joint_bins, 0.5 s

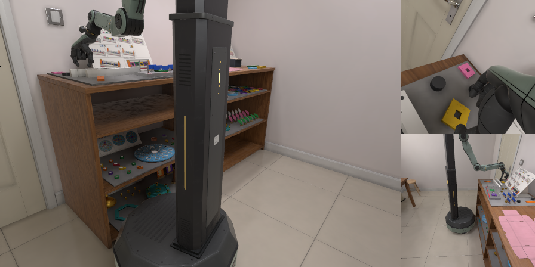R joints 20 22 80 16 -69 -26, 697 -153 943, -1 0 -100, 100 9 -1, 42, tips 19 14 142, 19 97 143, 8 52 89, -13 48 80. Torso joints 785. Base. Camera -483 756 1045, 41 -84 -35, -89 -45 2

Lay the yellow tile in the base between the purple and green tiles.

129 128 120 131 135 124 91 128 128 128 128 128 128 128 128 128 128 128 128 128 128 128 128
